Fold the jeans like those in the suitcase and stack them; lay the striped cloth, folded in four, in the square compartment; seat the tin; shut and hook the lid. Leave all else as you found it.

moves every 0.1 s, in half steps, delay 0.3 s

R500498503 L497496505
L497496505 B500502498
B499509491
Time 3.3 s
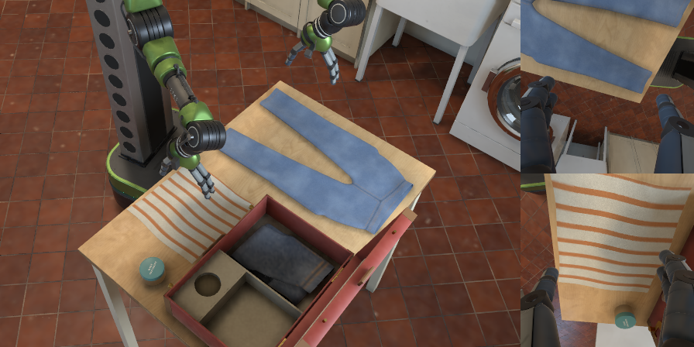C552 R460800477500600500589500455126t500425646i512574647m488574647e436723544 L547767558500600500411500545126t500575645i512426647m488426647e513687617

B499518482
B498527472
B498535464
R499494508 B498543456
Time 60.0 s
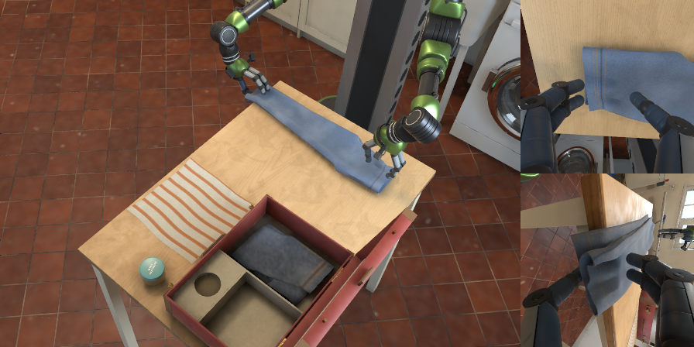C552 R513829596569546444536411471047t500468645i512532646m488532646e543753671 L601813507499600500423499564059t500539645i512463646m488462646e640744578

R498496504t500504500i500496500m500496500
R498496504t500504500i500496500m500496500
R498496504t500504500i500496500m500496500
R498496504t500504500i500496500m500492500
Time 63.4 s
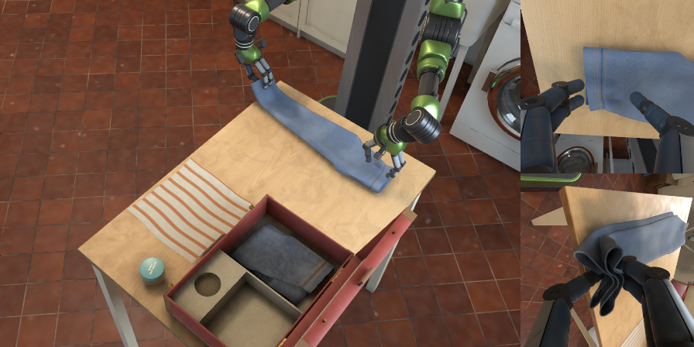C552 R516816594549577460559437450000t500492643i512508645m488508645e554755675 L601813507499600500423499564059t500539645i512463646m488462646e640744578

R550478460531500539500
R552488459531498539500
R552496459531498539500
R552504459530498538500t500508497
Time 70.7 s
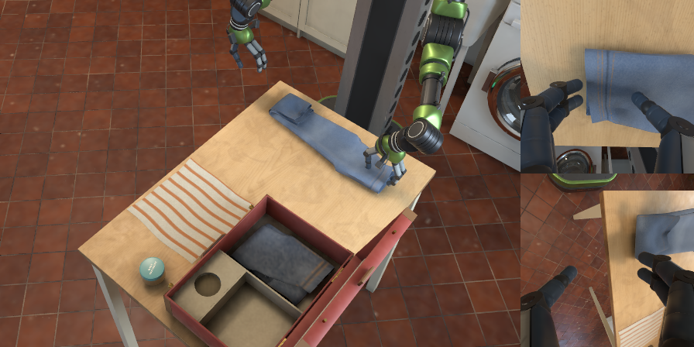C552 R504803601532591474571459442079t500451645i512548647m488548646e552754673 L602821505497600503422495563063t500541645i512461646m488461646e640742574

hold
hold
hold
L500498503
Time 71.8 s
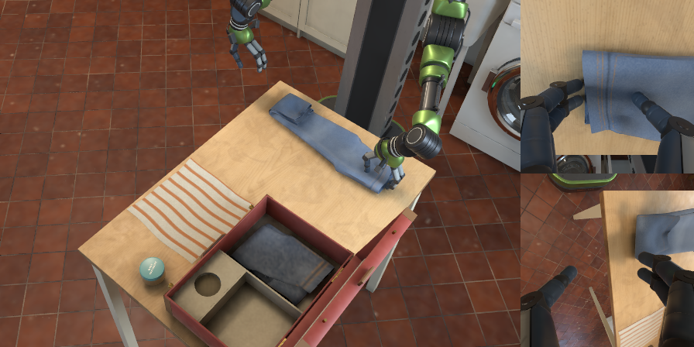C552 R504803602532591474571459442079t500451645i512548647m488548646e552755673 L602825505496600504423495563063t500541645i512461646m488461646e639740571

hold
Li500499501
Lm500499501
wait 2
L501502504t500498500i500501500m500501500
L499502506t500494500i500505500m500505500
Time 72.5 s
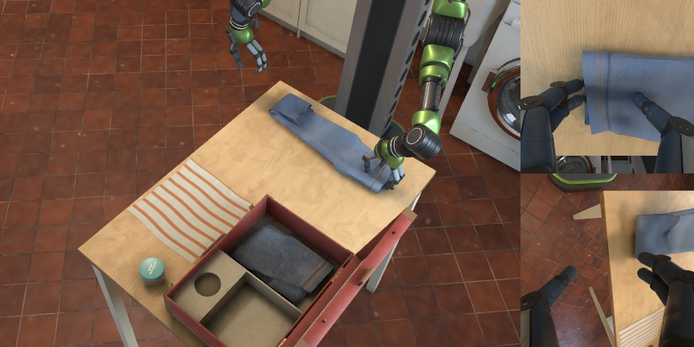C552 R504803602532591474571459442079t500451645i512548647m488548646e552754673 L602825505496600503422495563063t500541645i512461647m488461647e639740571

L496502508t500489499i500508499m500508499
L495500509501500502500t500484497i500512498m500513498
L493500508t500486497i500512498m500512498
L495500507501500502500t500487498i500511499m500511499
L495500507t500490498i500509499m500509499
L495500507501500502500t500494500i500505500m500506500
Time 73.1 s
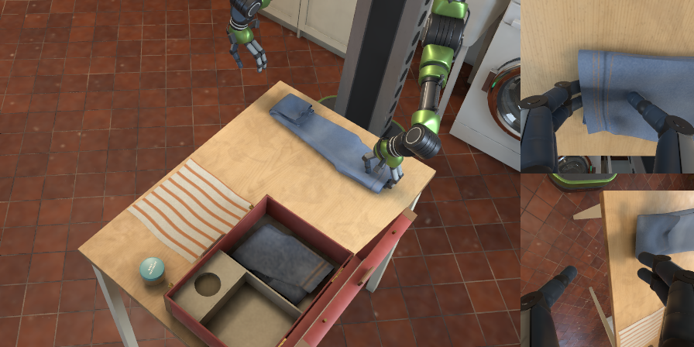C552 R504803602532591474571459442079t500451645i512548647m488548646e552754673 L602825506496600504423495563048t500533644i512468646m488468646e639740571

L495500507i500503500
L495500507501500502500t500499501i500502501
L495502507t500499501
L493502508501500502500t500500501m500501501
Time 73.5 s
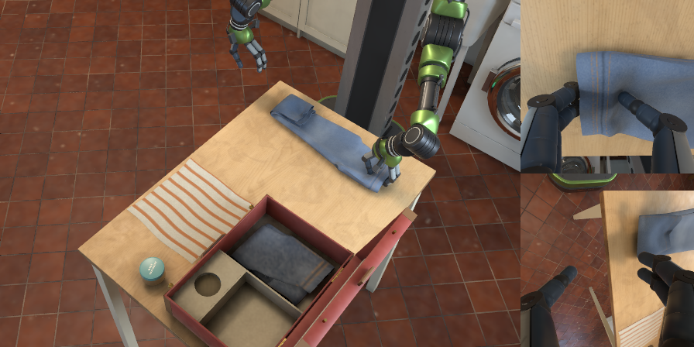C552 R504803602532591474571459442079t500451645i512548647m488548646e552755673 L601825507495600504423494563028t500522643i512478645m488477645e639740572

L493502508502500503500t500497500i500504500m500504500
L495500509t500494499i500506499m500506499
L495502509502500503500t500490497i500510498m500510498
L495500509502500503500t500490497i500510498m500510498
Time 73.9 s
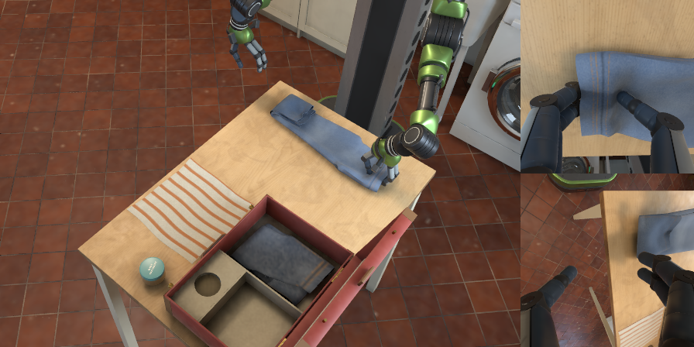C552 R504803602532591474571459442079t500451645i512548647m488548646e552754673 L600825507494600505423493563026t500521644i512478646m488477646e639740572

L493500508502500503500t500490497i500509498m500510498
L495500507502500503500t500491497i500509497
L495500507504500505500t500491497i500509497m500509497
L495500507504500505500m500508497
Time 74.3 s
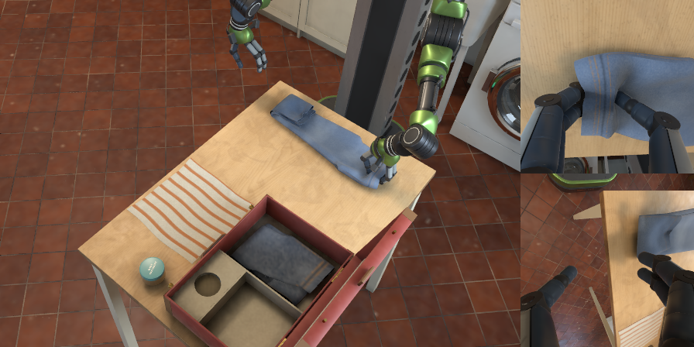C552 R504803602532591474571459442079t500451645i512548647m488548646e552754673 L599825508493600506423490563015t500516643i512483645m488483645e639740572

L495500507504500505500
L495500507505500506500i500508498
L496500508505500506500m500508498
Lt500494498
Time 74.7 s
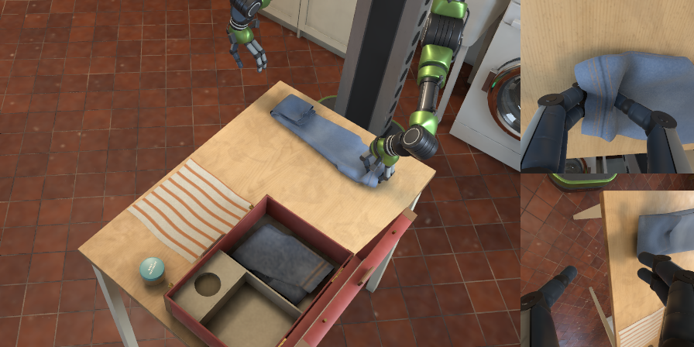C552 R504803602532591474571459442079t500451645i512548647m488548646e552755673 L598825509491599508423488562007t500511641i512486645m488486645e639740571

L498500507i500508497
Lt500493498m500508497
L499502506i500509497
hold
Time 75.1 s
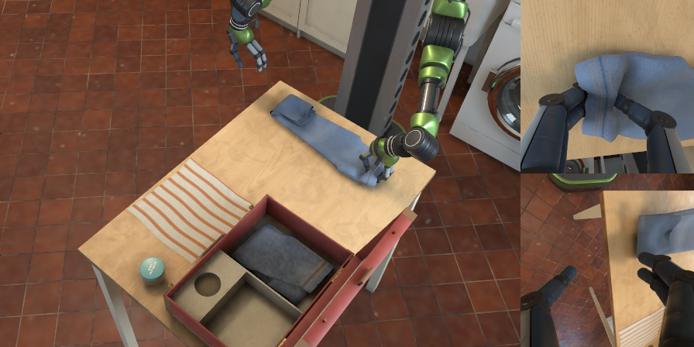C552 R504803602532591474571459442079t500451645i512548647m488548646e552754673 L597825510488599510423484562007t500511641i512487645m488487645e639739570

Lm500509497
Lt500493498
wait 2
Li500510497
Lt500492497
R500498503499500498500 L499500506
R497500505 L498484507499500498500
R493500508 L493466511496502495500
R492502509497502500500 L488448514494502492500i500510496m500510496
R490502510496502498500 L485436517490502490500t500492497i500510496
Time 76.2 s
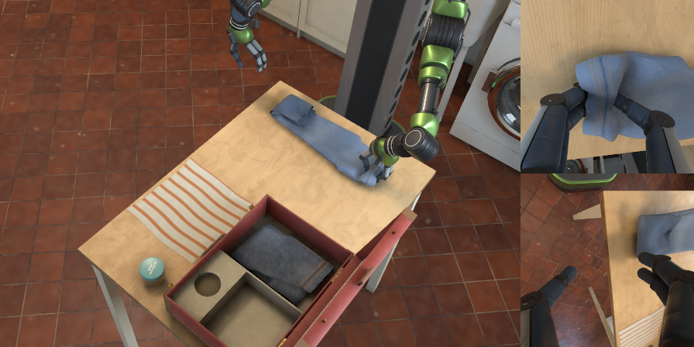C552 R504803602532591474571459443079t500451645i512548647m488548646e552754673 L597825510487599511423483562006t500510642i512487646m488487646e639739570

R489502512 L479430522488500489500
R487502513 L473426527490500487500
R486504514499500498500 L464424531489500486500m500509497
R486504514 L456424538488500484500
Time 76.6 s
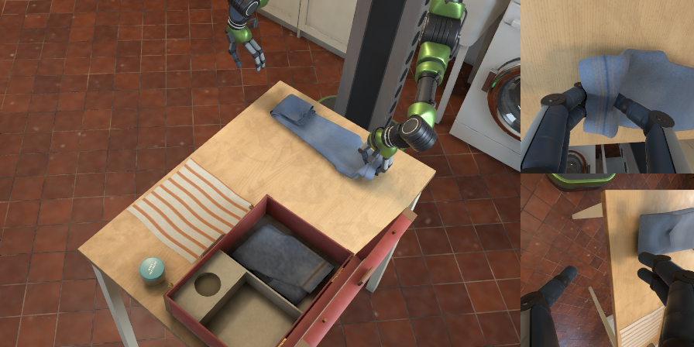C552 R502803603533590472570457443079t500451645i512548647m488548646e552755673 L595817512491599507423489563004t500509642i512487646m488488645e639743576

R484504515499500498500 L448424547486500483500
R482504517498500497500 L437424555485500481500
R478504520 L426428564483500478500
R473506524498500497500 L416434572480500475500
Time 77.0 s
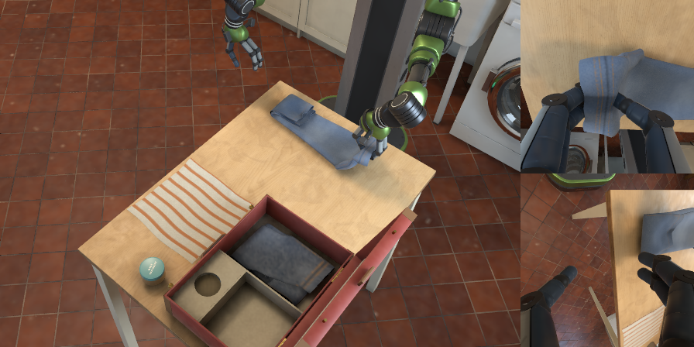C552 R500804605534590472569456443079t500451645i512548647m488548646e552755674 L589805516499600500423500564003t500509642i512489646m488489646e638747584

R470506527498500497500 L407442579478500472500
R468508528498500497500 L401450584476500470500
R468508528498500497500 L396468588475500469500
R470508527498500497500 L396486591473500470500i500509497
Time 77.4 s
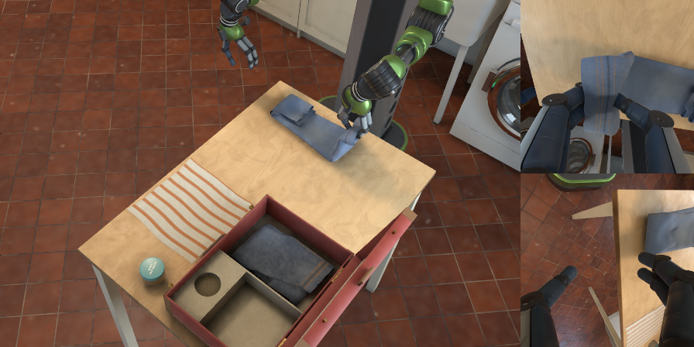C552 R496805608535589471569454443079t500451645i512548647m488548646e551754674 L578794526512599490424516563003t500509642i512489645m488489646e633749591

R474506526498500497500 L397508589475500472500
R476506524 L401524587477500475500t500491497
R478504520496500498500 L406536580480500478500
R481504518 L412542575482500481500i500509496m500509496
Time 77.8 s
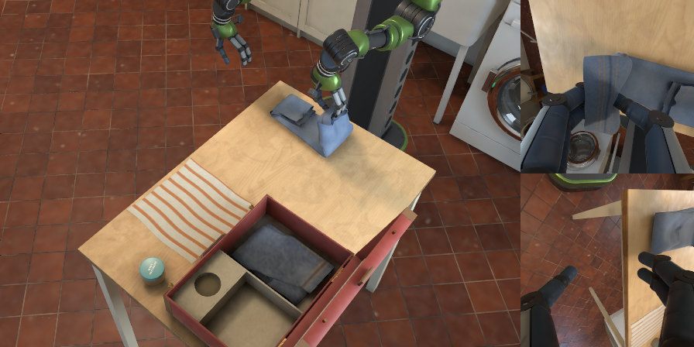C552 R491806612537588469568452444079t500451645i512548647m488548646e549754674 L562790539529593476428537559003t500509642i512489646m488489645e624748596

R484504515 L421546571486500483500t500491496
R486502514499500498500 L429548565488500484500
R489502512 L440550556490500487500i500509496m500509497
R492500509 L447550550491500492500
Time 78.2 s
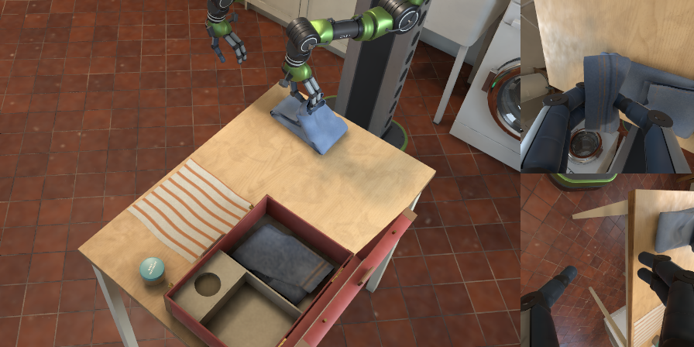C552 R487807615538587468567450445079t500451645i512548647m488548646e547754674 L547795552541585467434553554002t500509643i512490646m488489645e614745600

R493500508 L456550541492500493500
R495500507 L463550534493502495500
R497500505 L471552528
R498500504 L479550522498500497500
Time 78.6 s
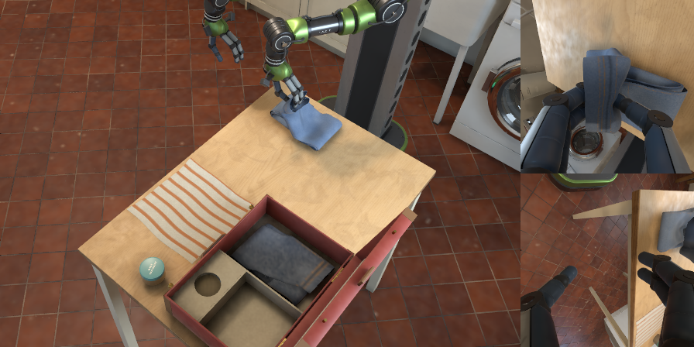C552 R485808617539586468567449445079t500451645i512548647m488548646e546754674 L536804561548579462439561550002t500509643i512490646m488490646e603739603

R500500503499500498500 L487536513499500498500
hold
L498506504
hold
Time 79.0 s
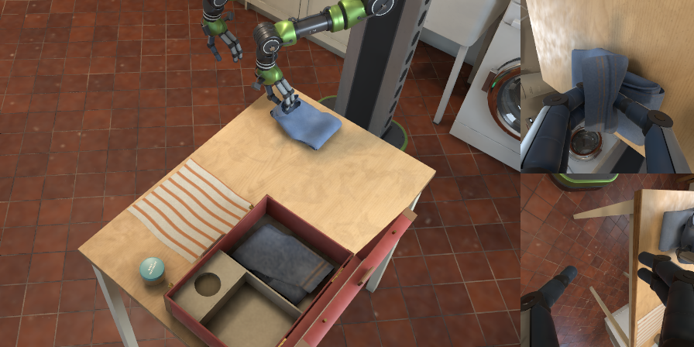C552 R484808617539586468567449445079t500451645i512548647m488548646e546754674 L531812565550577460441564549002t500509643i512490646m488490646e595734604

hold
hold
hold
hold
L504498499
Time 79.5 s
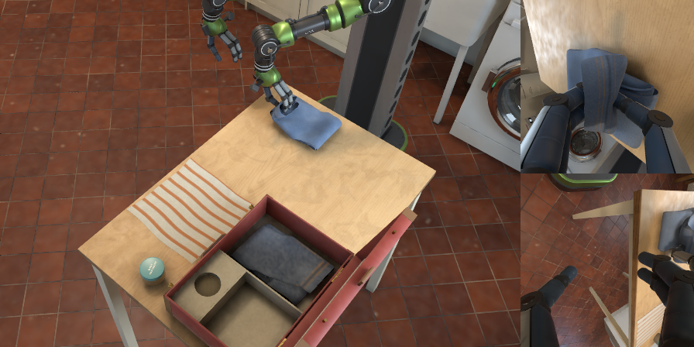C552 R484808618540586467566448446079t500451645i512548647m488548646e546754674 L531814566550577459441564549002t500509643i512490646m488490646e592731603

hold
L506498501
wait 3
L503496500
L503496500498500501500t500495498i500505498m500505498
Lt500504501i500497500m500497500
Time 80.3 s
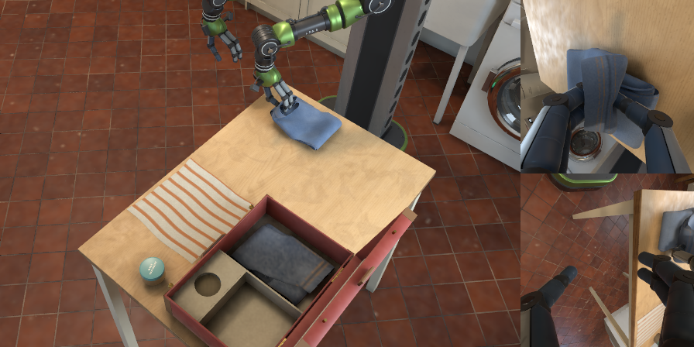C552 R484808617540586467566448446079t500451645i512548647m488548646e546754674 L531814565550577459441564549002t500509643i512490646m488490646e592732603

L501494502t500508502i500494501m500494501
Lt500514502i500488501m500488501
L500492503t500509502i500492501m500493501
L498492504t500513501i500491500m500491500
L497492505t500508500i500496500m500496500
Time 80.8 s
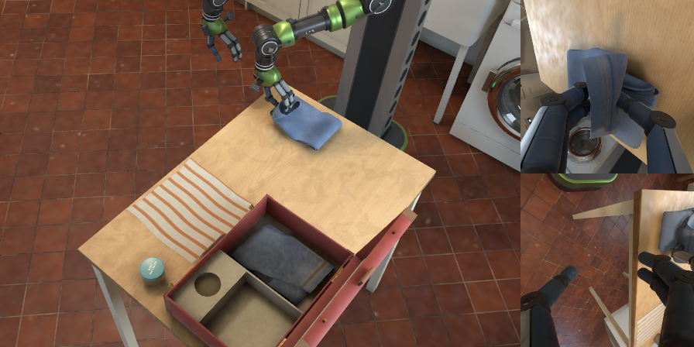C552 R484808617540586467566448446079t500451645i512548647m488548646e546754674 L531813565549577459441564548013t500515645i512486646m488486646e593732604

L493490508501500502500t500511500i500493500m500493500
L492490512502500503500t500508499i500495500
L484488515506500508500t500501500
L479490522509500511500t500496500
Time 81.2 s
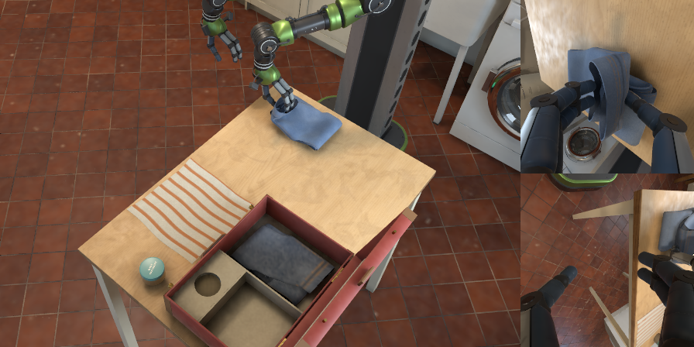C552 R484808617540586467566448446079t500451645i512548647m488548646e546754674 L530812566549577459441564548036t500529646i512476647m488476647e592732604

L472490525511500514500t500495500
L467488529514500517500
L465486530515500519500t500498500
L465484533517500522500
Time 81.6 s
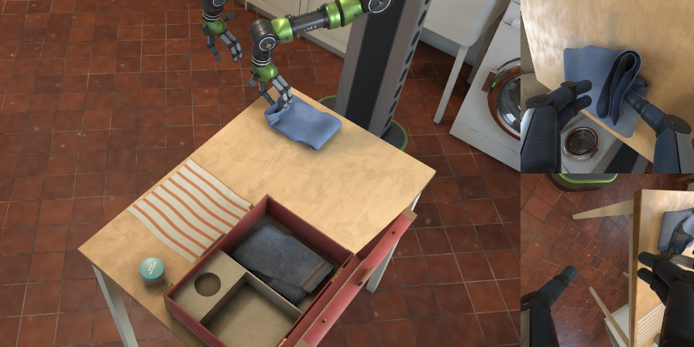C552 R484808618540586467566448446079t500451645i512548647m488548646e546754674 L527811569546580462438560550042t500532646i512472647m488472647e592732604

L467480532516500520500
L468474531515500519500
L474464526514500517500
L483456524511500514500
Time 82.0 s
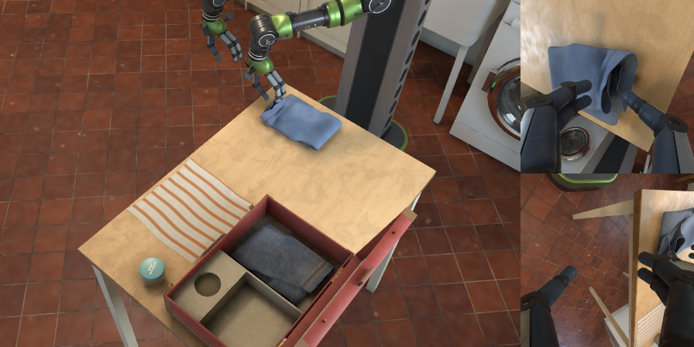C552 R484808617540586467566448446079t500451645i512548647m488548646e546754674 L521809574538587469432549555040t500529646i512472647m488472647e593732605

L501448520510500513500
L517444518509500511500
L520456512
hold
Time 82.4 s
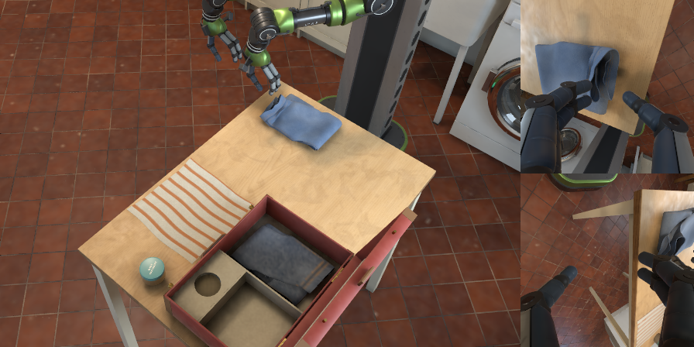C552 R484808617540586467566448446079t500451645i512548647m488548646e546754674 L516804578529592475429539558040t500529646i512472647m488472647e595734605

hold
hold
hold
hold
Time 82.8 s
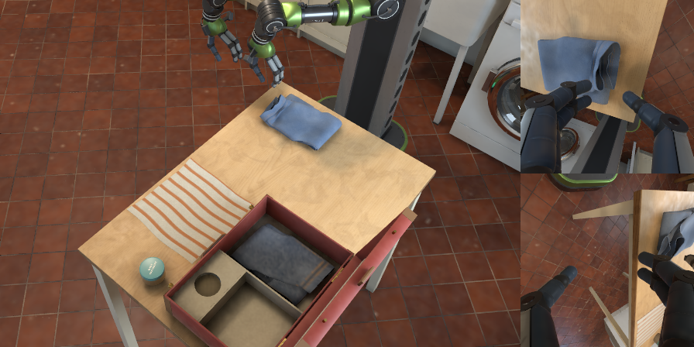C552 R484808618540586467566448446079t500451645i512548647m488548646e546754674 L518798580525594478427534560040t500529646i512472647m488472647e600738606

hold
L509498495502500503500t500499500i500501500m500501500
L517498492505500506500
L523500487509500508500t500496499i500503499m500504499
L528504483512500511500t500496500i500503500m500504500
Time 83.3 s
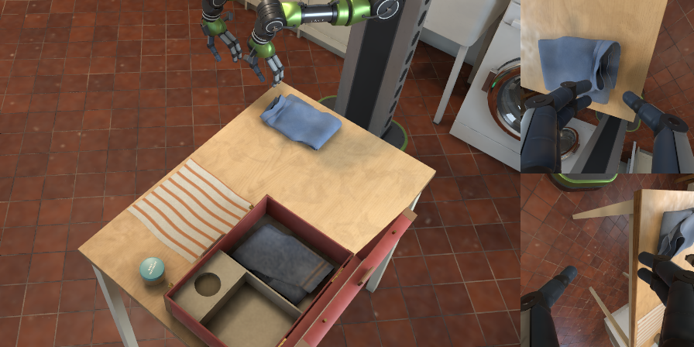C552 R484808617540586467566448446079t500451645i512548647m488548646e545754674 L518798580526594478427534560040t500529646i512472647m488472647e600738606

L535508480513500513500t500496499i500503499m500504499
L540512476514500517500t500491497i500507498m500507498
L546520474515500519500t500499500i500501500m500501500
L549530471516500520500t500495499i500503500m500504499
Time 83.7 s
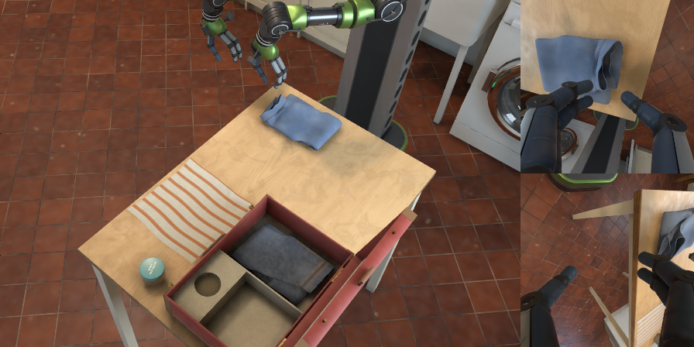C552 R484808618540586467566448446079t500451645i512548647m488548646e546754674 L521798579522596482426529561034t500526645i512474646m488475646e604741605

L549544471516500520500t500501502i500500501m500500501
L546554471515500519500t500498500i500501500m500502500
L537562479512500516500t500492498i500506499m500506499
L527564486510498513500t500499500i500500501m500500501
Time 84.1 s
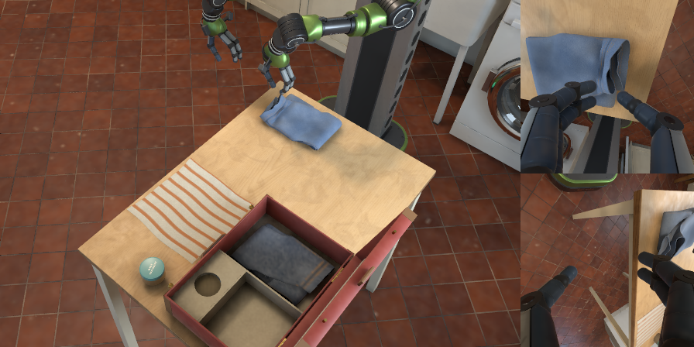C552 R484808617540586467566448446079t500451645i512548647m488548646e545754674 L527801575513599490424516563026t500521644i512478646m488479646e612745604

L515558493t500504501i500500501m500498501
L510552497504500505500t500506502
L504544499
L503536500501500502500
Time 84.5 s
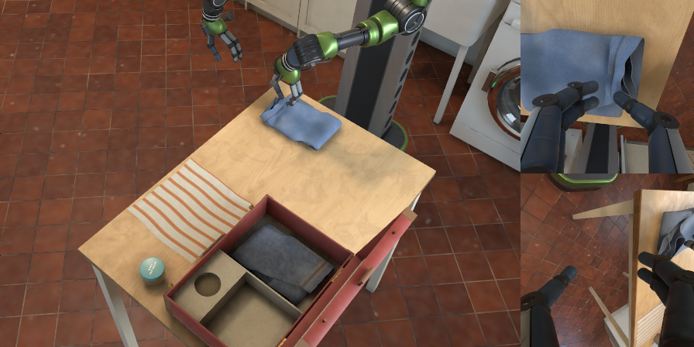C552 R484808617540586467566448446079t500451645i512548647m488548646e545754674 L532810571504600498423504563017t500516644i512481646m488483646e619748603

L503524500
hold
hold
hold
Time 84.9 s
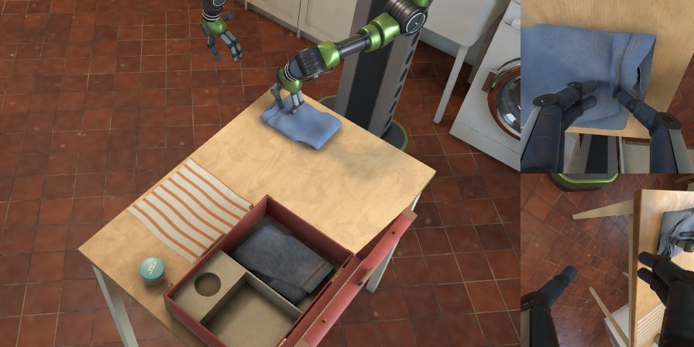C552 R484808617540586467566448446079t500451645i512548647m488548646e545754674 L533818570502600499423502563025t500522645i512479647m488480647e620748603

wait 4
L503502500
hold
L503500500
hold
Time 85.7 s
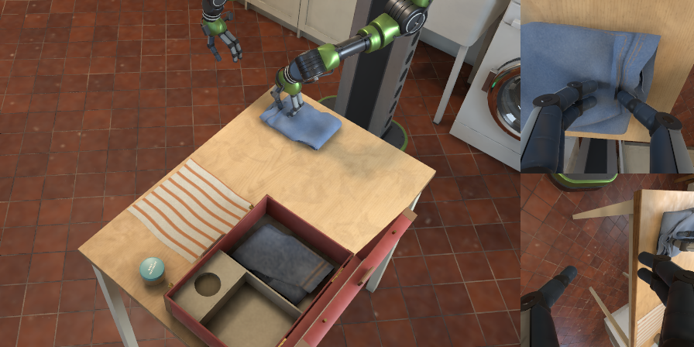C552 R484808618540586467566448446079t500451645i512548647m488548646e545754674 L533820570501600500422501563025t500522645i512479647m488480647e620748602

L503500500
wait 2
L503502500506500511500
L504504499513500520500
L506506498520502528500
L508506497522502528500t500502500i500497500m500497500
L504504499515500519500t500503500i500496500
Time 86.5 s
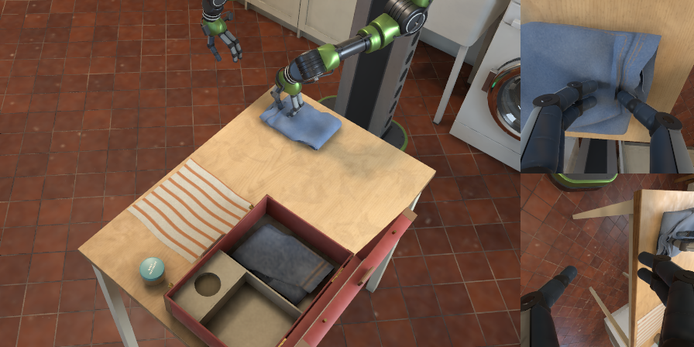C552 R484808618540586467566448446079t500451645i512548647m488548646e545754674 L533820570500600500422500563025t500522645i512479647m488480647e620748602

L500504503505500506500t500505500i500494500m500495500
L495504507498500497500t500506500i500493501m500493501
L493504508494500492500t500507500i500492501m500492501
R501498502 L493504508491500489500t500507500i500491501m500491501
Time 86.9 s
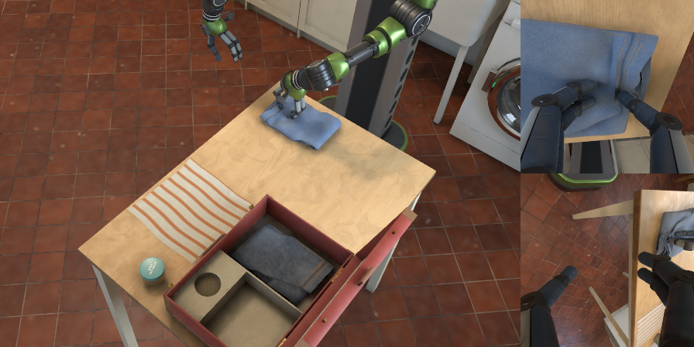C552 R484808617540586467566448446079t500451645i512548647m488548646e545754674 L534821570487599511424483563027t500523645i512478646m488479646e623749601

L493504508491500489500t500508500i500490501m500490500
L493506508491500489500t500508500i500490501m500490500
L493506508494500492500t500510501i500488501m500488501
L495506507495500494500t500509501i500488501m500489501
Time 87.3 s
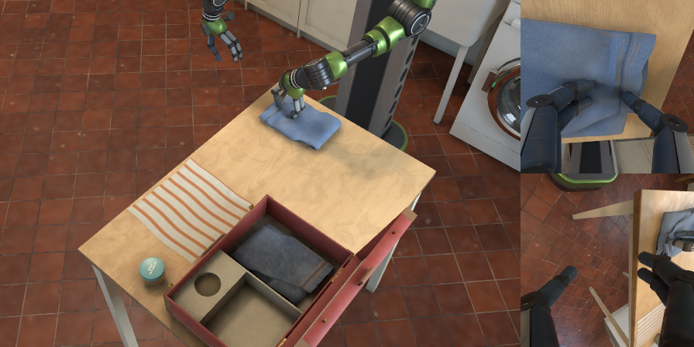C552 R484808618540586467566448446079t500451645i512548647m488548646e545754674 L532821571490599508423487563038t500529645i512474646m488474646e622749602

L497506505495500494500t500508500i500487500m500488500
L498506507m500489500
L499504506496500495500t500506499i500488500m500488500
L498504504496500495500t500499500
